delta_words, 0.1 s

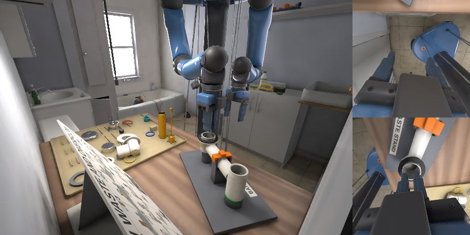R 114 258 525, 0 100 0, -73 0 -69, 15. L 262 298 710, -6 99 -10, -54 5 84, 70. Base. Camera 1268, 0 39 92, 100 1 0

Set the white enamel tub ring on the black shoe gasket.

R left 4 up 24 tipnear 5 tipright 1 L right 0 B500500500
